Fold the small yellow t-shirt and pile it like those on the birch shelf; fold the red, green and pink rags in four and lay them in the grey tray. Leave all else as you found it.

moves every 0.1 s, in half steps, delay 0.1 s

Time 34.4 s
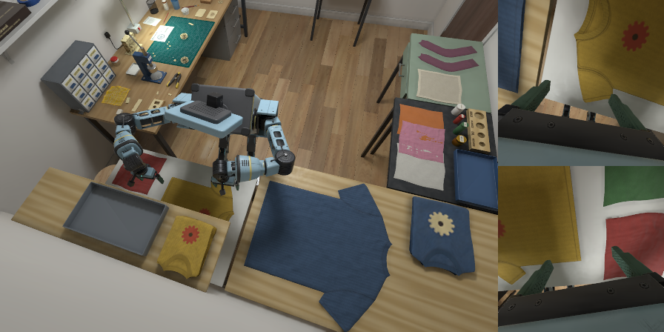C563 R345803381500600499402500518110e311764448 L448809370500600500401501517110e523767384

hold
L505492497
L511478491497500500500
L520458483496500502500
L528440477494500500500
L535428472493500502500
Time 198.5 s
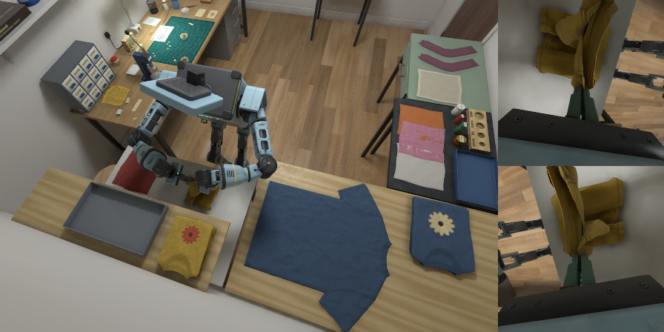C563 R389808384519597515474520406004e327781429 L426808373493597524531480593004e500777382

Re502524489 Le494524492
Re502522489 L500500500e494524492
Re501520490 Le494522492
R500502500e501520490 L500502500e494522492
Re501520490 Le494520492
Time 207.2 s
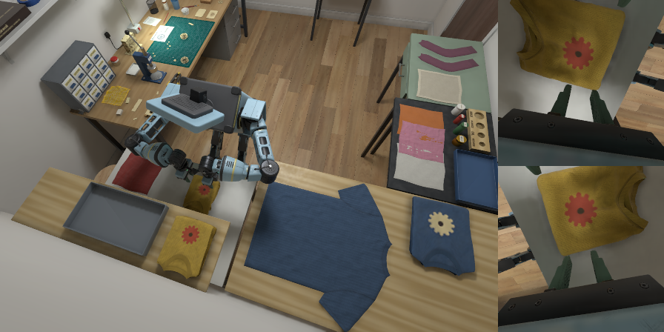C563 R392824395501600495470495405036e322786427 L427824384497600496528505596036e504783379

R512522535 L511520536507502495500
R509514524506500500500 L507514522
R505506512 L504508511501500499500
hold
hold
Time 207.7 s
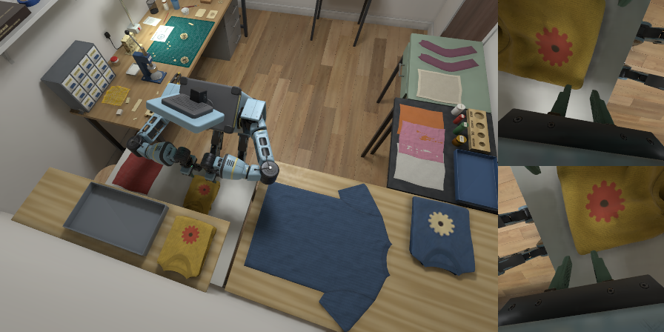C563 R394828402501600500470500405036e322788427 L429828391500600500529500596036e504785379

hold
hold
R499508499 L500508500e500496500
R499518499 L500518497
R497530500500498500500e495510503 L500528494
R496538499499498501497 L500536494500500500497
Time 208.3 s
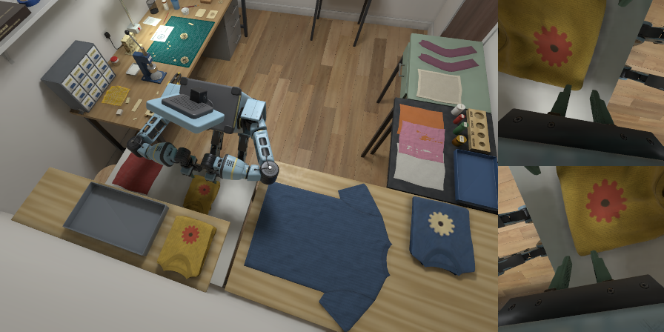C563 R394830402501600500470500405036e322789427 L429830391500600500529500596036e504785379

R496540499 L500540494
R499536499 L501536496
R499528499 L501528496
R500520500 L500518497
L500510497
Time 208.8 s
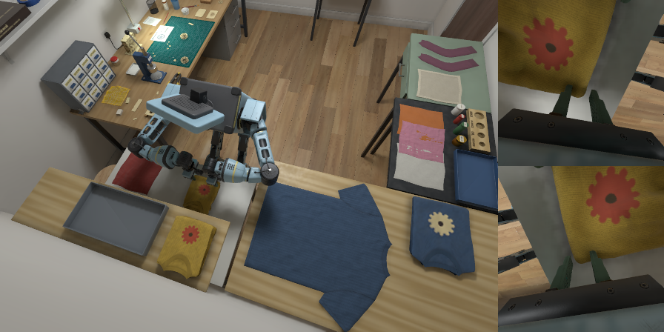C563 R393839401500600500471500404033e321794428 L429839390500600500529500596033e505790379

R500502500
hold
hold
R500506500 L500504500
R500512500 L500510500
R499512501 L500512500501502499500
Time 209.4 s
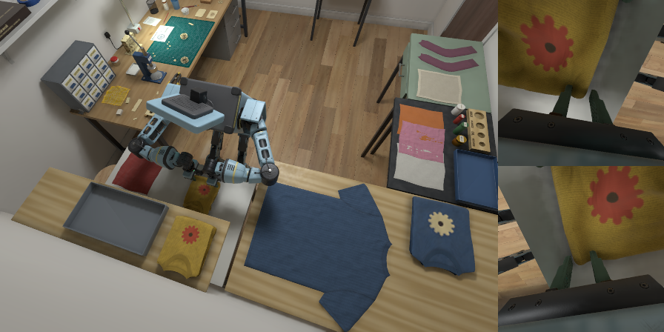C563 R393841401500600499471500404033e321795428 L429841389500600500529500596033e505792379

R500510500 L500512500
R500508500 L500508500500500500500
R500504500
L501502501
hold
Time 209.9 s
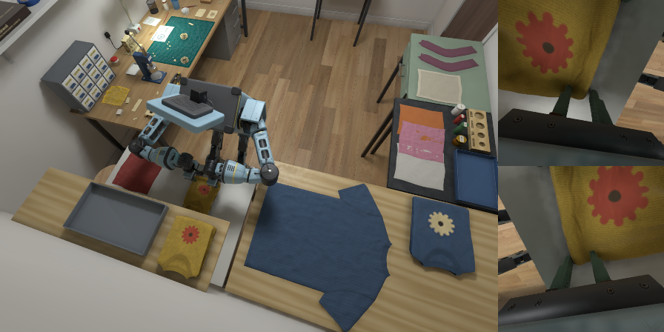C563 R393842401500600499471499404033e321796428 L429842389500600500530500596033e505792379

hold
R500502500501500501495 L500502500501500499495
hold
hold
R500502500501500499497 L501502501500500500500
hold
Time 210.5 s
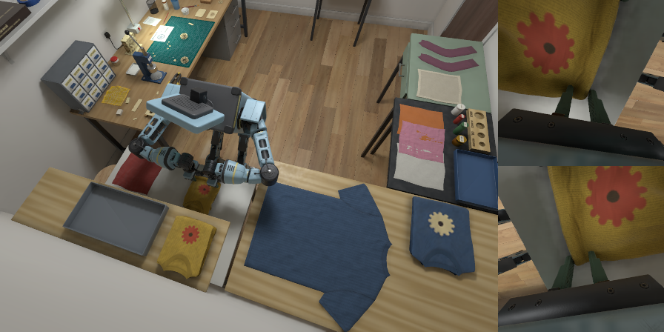C563 R393842401499600499471499404026e321796428 L429842389500600500530500596028e505792379

hold
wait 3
R500502503500500500503
hold
hold
R500502500501500501497
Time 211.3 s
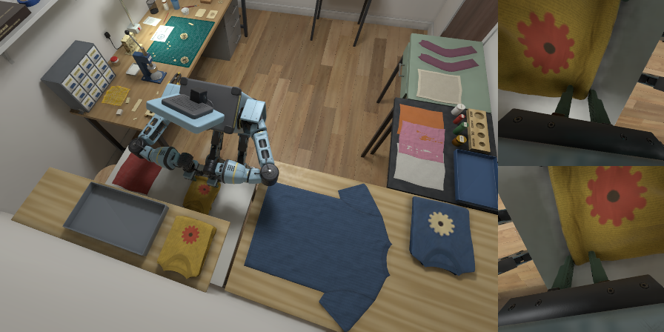C563 R393842401500600499471499404029e321796428 L429842389500600500530500596029e505792379

hold
hold
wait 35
R500502500500500500496 L500502500500500500494
hold
hold
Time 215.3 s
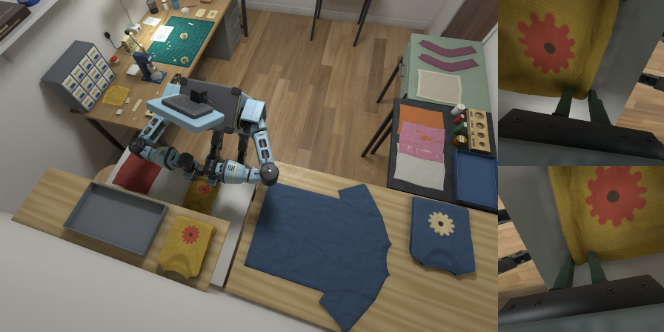C563 R393842401499600499471499404026e321796428 L429842389500600500530500596024e505792379

R500504500501500499497 L501502501501500499497
hold
hold
R500502500500500500496 L500502500500500500496
hold
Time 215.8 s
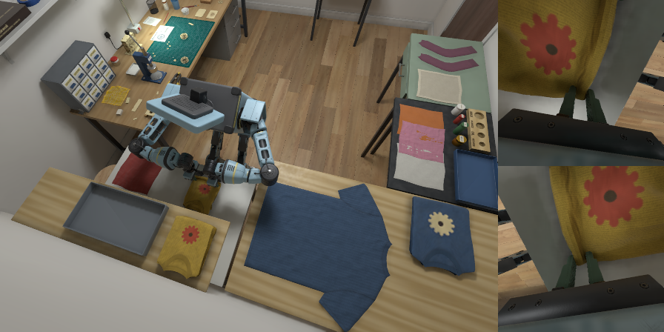C563 R393842401500600500471500404017e321796428 L429842389500600500529500596017e505792379

hold
R499504501501500501493 L501502501501500499494
hold
R500502500
R500502500500500500494 L500502500500500500494
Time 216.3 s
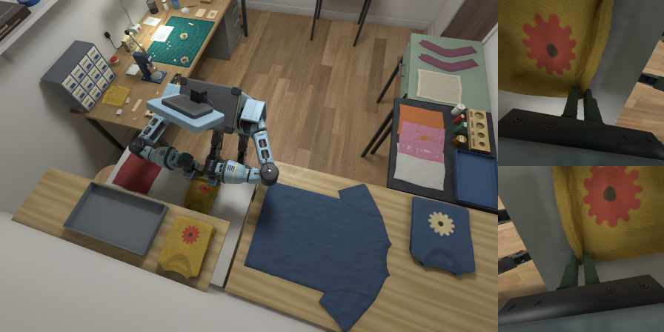C563 R393842401500600500471500404012e321796428 L429842389500600500529500596012e505792379

R500502500500500500494 L500502500500500500494
hold
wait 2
L500502500500500500490
hold
hold
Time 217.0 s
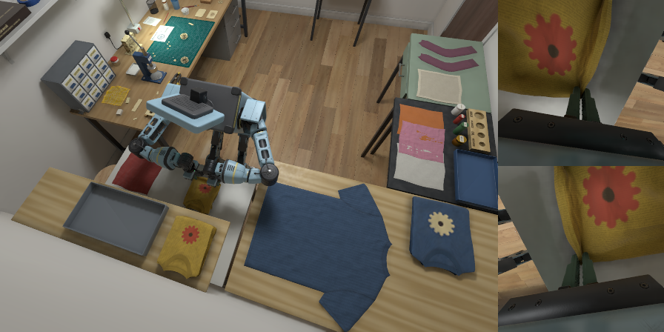C563 R393842401500600500471499404007e321796428 L429842389500600500530500596005e505792379

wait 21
R499496499500500500500 L501494499
R498486496499500499500 L500486497499500501500
R497474495494500498500 L500474497498500506500
R497464492491500498500 L498464496496500507500
R495458488490500499500 L498458493493500507500
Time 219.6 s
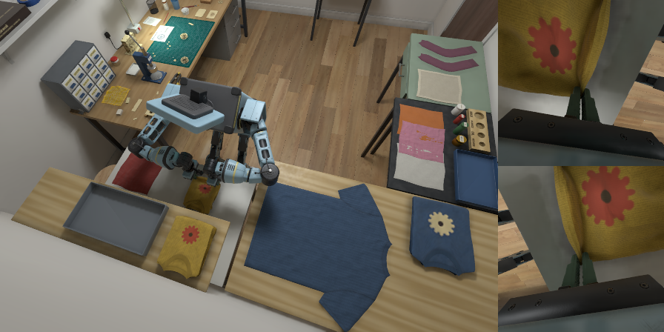C563 R393839401501600498471498404007e321794428 L429839389498600499530502595005e506791379

R493456486489500498500 L498456490491500508500e511472502
R492456485486502498500 L498456487488498511500e516472503
R493456483483502498500 L496456483488498511500e516476503
R493460483484500500500 L496460483488500511500
R495462482486500498500 L495464482489500509500
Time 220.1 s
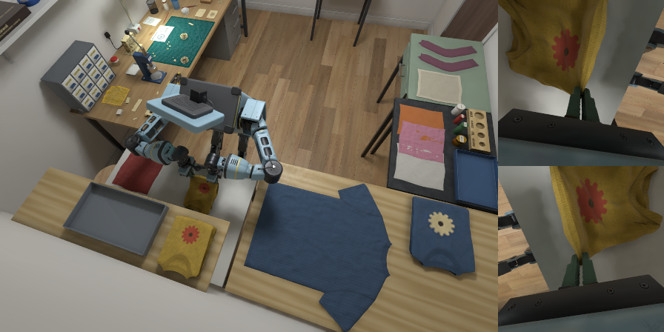C563 R391828397503599486470487405007e318788429 L428828386490599490528513595005e509785380

R495474488490502499500 L496474486492498506500
R497484492493502499500 L496482489495498503500
R498492496 L500492494497500503500
hold
hold
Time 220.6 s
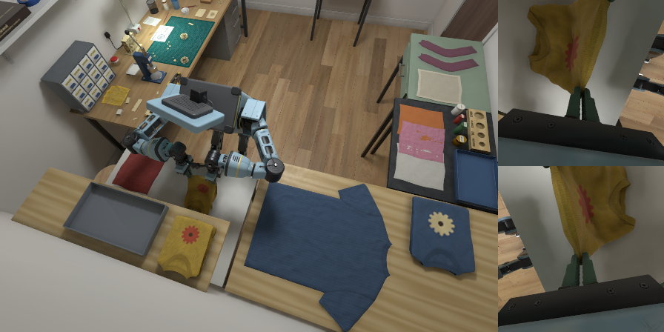C563 R390821394504597477469479407007e317785430 L427821383484597483527520594005e510782381

L500500500
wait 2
R500496500 L500496500
R500490500e501494501 L500488500e497500500
R500478500e504492501 L500478500e496500502
R500468500e506486502 L500470500e496492502
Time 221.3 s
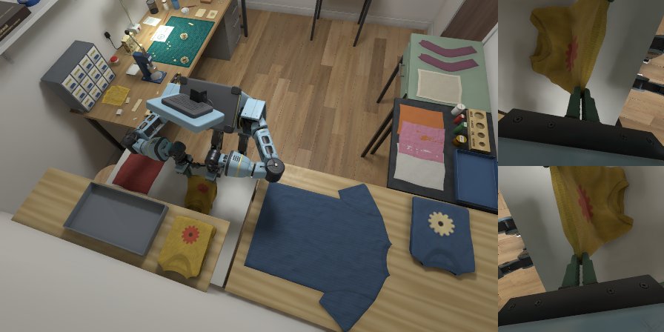C563 R390819394503597477469479407007e317784430 L427819383484597484527520594005e510782381

R500462500499500501500e506478502 L500462500497500500500e496482504
R500452500e504470504 L500452500e496472504
R500444500e506464502 L500444500e495468503
R500456500e504468504 L500454500e496472504
R499460501e503468505 L500460500e498470506
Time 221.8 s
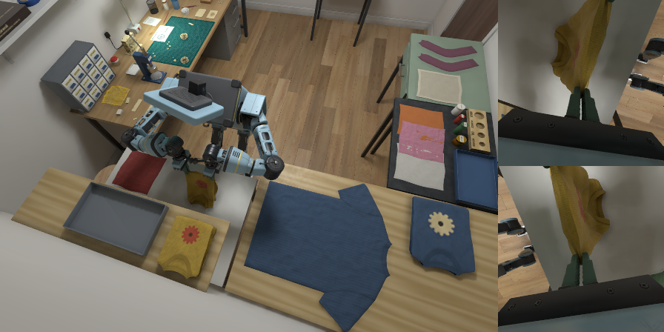C563 R391807394503597476469478407007e319778431 L427807383484597482527522594005e509777382

R500454500e503464505 L501454499e498464506
R500454500e503462505 L501456499e500464506
R500458500e502464507 L500458500e500464506
R499456499e502460507 L500456500e499462507
R500454500497500500500e503458508 L500452500e499460507
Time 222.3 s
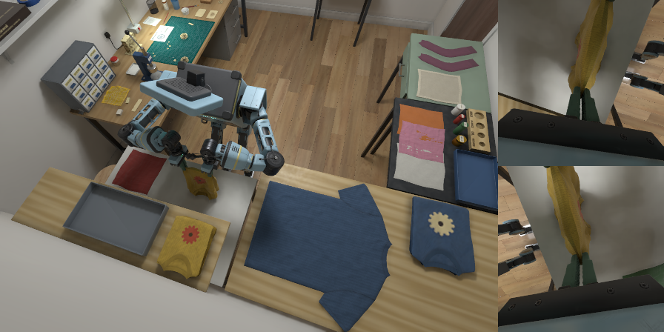C563 R391795394503597476469478407007e320768432 L427795383484597482527521594005e508768383

R500454500e502456510 L500454500e501458508
R500454500e502454510 L500454500497500500500e502456510
R499454501e505456510 L500456500e502458510
R499456501e505458510 L500456500e501458511
R500456500e505456512 L500456500e501458511
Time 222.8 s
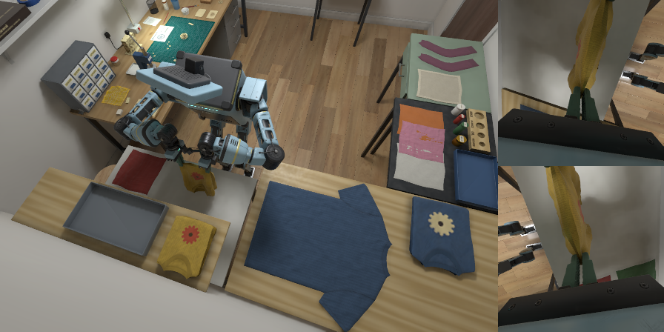C563 R390781394503597475469477408007e321754435 L427781383484597481527522594005e508754386

R500460500e507458514 L500458500e501460514
R500460500e507456517 L500458500e504458517
R500458500e507454519 L500458500e504456520
R500456503e508454521 L500458500e503456521
R500462503e510460522 L501462501e503460524
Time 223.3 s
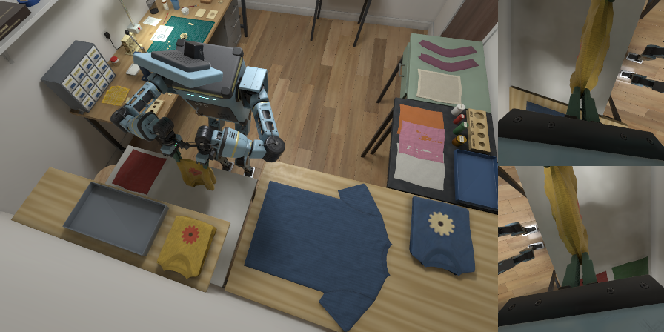C563 R391770394503597475469477408007e323741440 L427770383484597482527522594005e509742391

R500474500e512464526 L501472501e503466527
R499486499503500500500e512474526 L500486500503500500500e503476527
R499498499e508492515 L500498497e500494516
R499508499503500500500e504508504 L499508499e498508506
Re500510497
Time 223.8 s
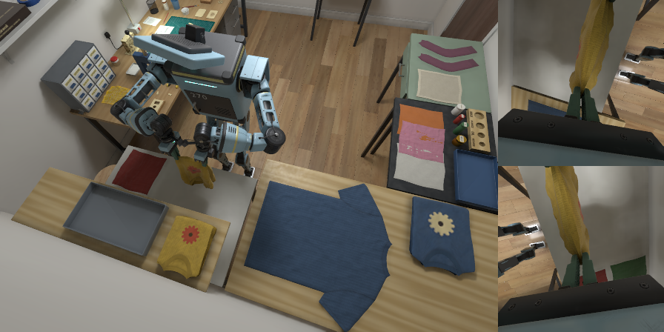C563 R391767394503597477469479407007e326736445 L427767383484597483527520594005e509737396

hold
hold
hold
L501496499500500500500
hold
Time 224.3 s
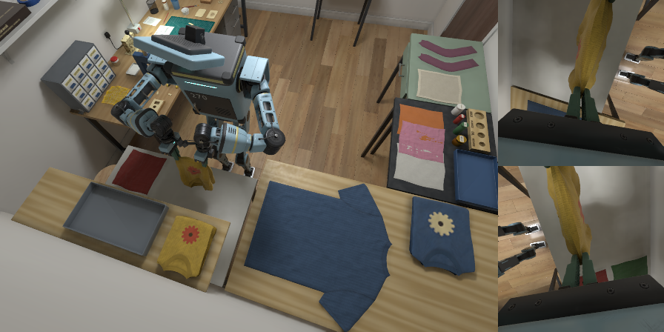C563 R391767394503597477469479407007e326737444 L427767383484597483527521594005e509738396

hold
hold
hold
hold
hold
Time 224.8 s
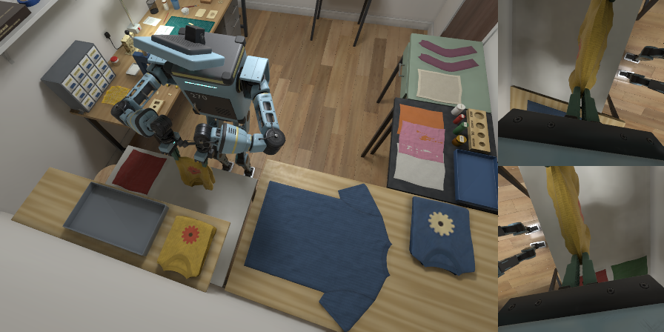C563 R390767394503597477469479407007e326737444 L427767383484597483527520594005e509738396

hold
hold
hold
hold
R498484496499500499500 L498484496499500501500
